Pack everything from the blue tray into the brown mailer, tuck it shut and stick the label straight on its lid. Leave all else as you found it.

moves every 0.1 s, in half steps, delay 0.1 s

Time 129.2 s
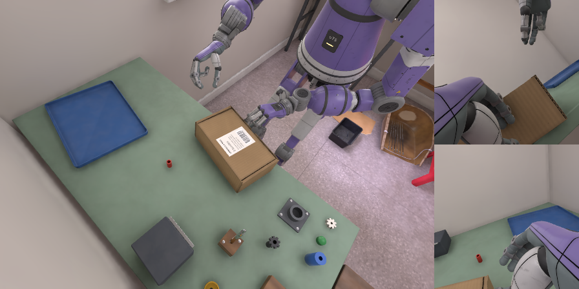C558 R503628387514571431402500480031t515524624i524570625m506570625r490540566e542609497 L545662372439572466563570535022t515472625i523435626m506434625r490460566e662626386

R508504445504496491500 L466502488
R512504425505494487500 L457502482m500498501
R514506415506494487500 L453500479
R514504413506494487500 L455500479
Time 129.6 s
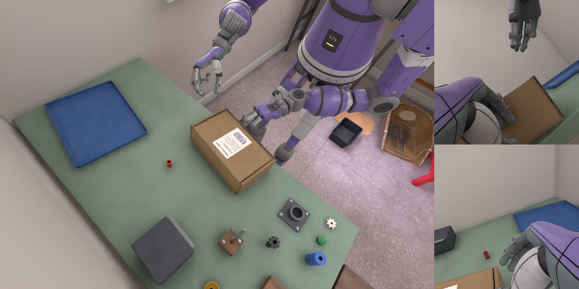C558 R505629376521571433403507477031t515524624i524570625m506570625r490540566e536616482 L539662370439572466563570535022t515472625i523435626m506434625r490460566e656628386

R514504413505494487500 L461500479
R514504415505494487500 L491506482500504502500
R516506415505494487500e478510409 L519510485497508504500
R519508422504494489500 L539514477497510506500
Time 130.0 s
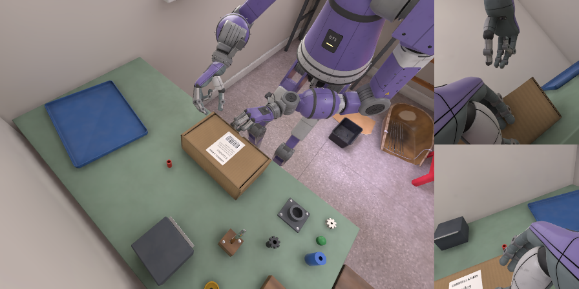C558 R508630358530571437405517474031t515524624i524570625m506570625r490540566e531620462 L534663366438571467563570533023t515472625i523435626m506433626r490460566e653629383

R519514428504494491500 L539512467497510506500m500501500
R522520439503496494500 L521510463499506504500
R524522448501498496500 L502506468
R524524458500500498500 L493502482500500502500
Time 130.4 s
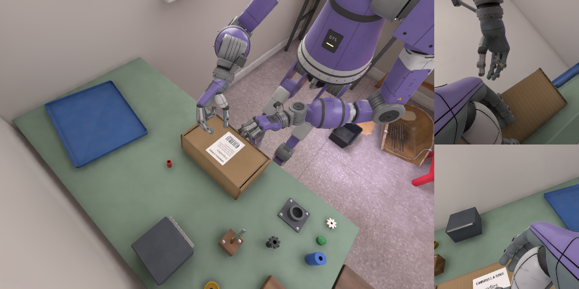C558 R513633344537571440407523471031t515524624i524570625m506570625r490540566e532621449 L539665360434568470562573529022t515472625i523435626m506434626r490460566e658628374

R524524460
R523524462
R523524466
R514514480
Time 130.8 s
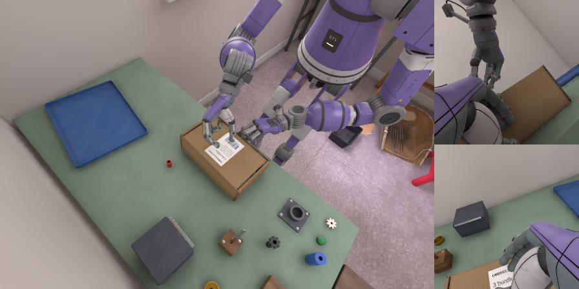C558 R518638336537571440407524471031t515524624i524570625m506570625r490540566e536623442 L539665358433568469562573528022t515472625i523435626m506435626r490460566e657628373

R505506493 Lm500499500
R500500500
hold
Lm500499500
hold
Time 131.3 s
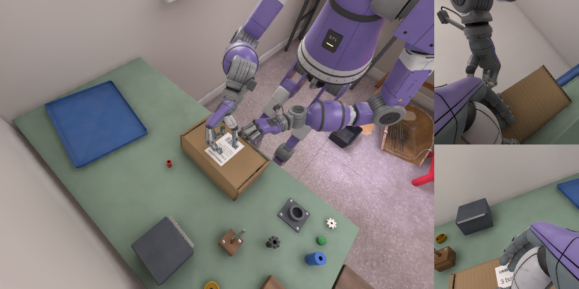C558 R519639334537571440407524471031t515524624i524570625m506570625r490540566e536623441 L539665358433568469562573528022t515472625i523435626m506435625r490460566e657628373

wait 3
R500520500500504500500
R500536502500508500500
R503538505500508500500 Lm501498500
R505526507
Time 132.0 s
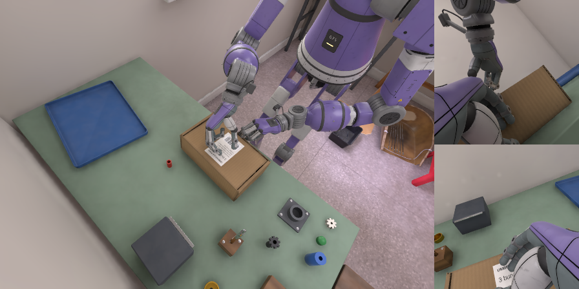C558 R519644334535571439406524474031t515524624i524570625m506570625r490540566e539625443 L539665358433568469562573529022t515472625i523435626m506435625r490460566e657628373

R514514513e505504517
R521510520 L498502500
R526508525 Lm500499501
R526508525 Lm499499501
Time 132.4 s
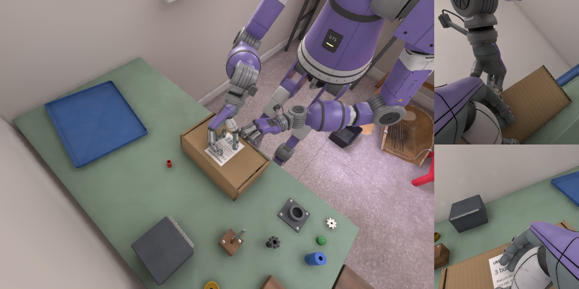C558 R522646337534570438406523475031t515524624i524570625m507569625r490540566e541626446 L539665358433568469562573529022t515472625i523435626m507434625r490460566e657628373

R526508525m499501501
R526508525m499502501 L498500498
R528508526m498502501
R528510526
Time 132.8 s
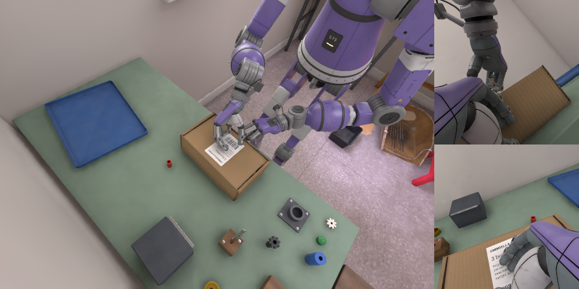C558 R527646342534570438406523475031t515523624i524570625m507569625r490540566e544627451 L539665359433568469562573528022t515472625i523435626m506435625r490460566e657628373

R528510526
R528510526
R528510526
R524510523
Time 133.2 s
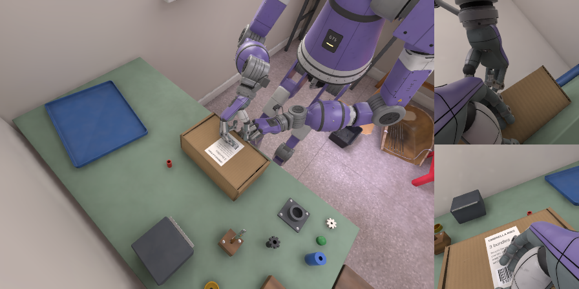C558 R532646346534570438406523475032t515523624i524570625m506570625r490540566e548628456 L539665359433568469562573528022t515472625i523435626m506435625r490460566e657628373

R517510515
hold
hold
hold
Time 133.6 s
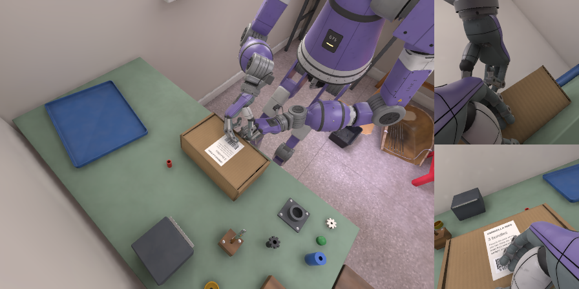C558 R534646349534570438406523475032t515523624i524570625m506570625r490540566e549628458 L539665359433568469562574528022t515472625i523435626m506435625r490460566e657628373

R499484504t500494500i500506500m499509501e486496497 Lt500505500i500495500m499493501
R495460507t500488500i500512500m499516501 L502500498t500511500i500489500m499486501
R478442520500502502500t500485500i500515500m499520500 L521494508500504500500t500515500i500485500m499478500
R462450540499502506500t500489500m501509499 L542488514500508500500t500517500i500484500m500474498
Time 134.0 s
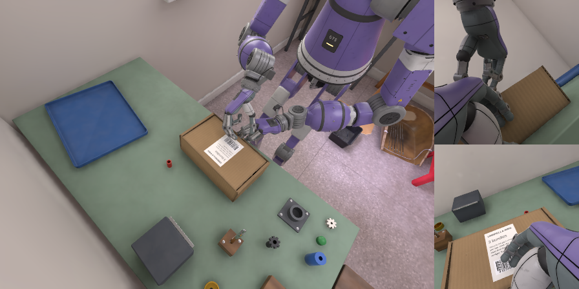C558 R532640351533571438406523476056t515513624i524582625m505586626r490540566e546627458 L540664359433568470562574528044t515482625i523424626m505421626r490460566e659627373

R446462561496504511500m501502499 L561476499m500485498
R435472575495506513500m501498500e470472582 L570462472500504500500m501499500
R430480581495506515500e473464593 L570450450500500500500m501506501
R426480582495506515500e476456595 L571444436500498498500
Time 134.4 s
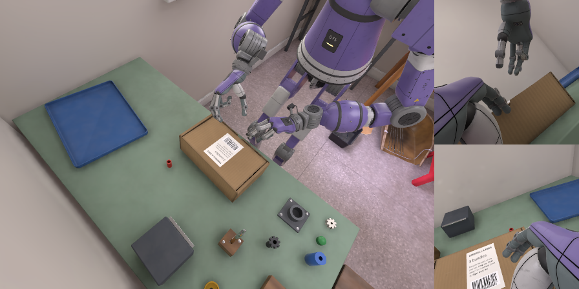C558 R519633365525572435403514479065t515507624i524586625m506587625r490540566e540622473 L554657355432568472563573526066t515493625i523414626m506411625r490460566e673621367

R428480578493506515500e485452593 L564438430502494498500
R428480578493508515500e487446589 L559432425502490498500
R441484568495506513500 L553430424500488498500
R451488554498506512500 L551428422500488498500
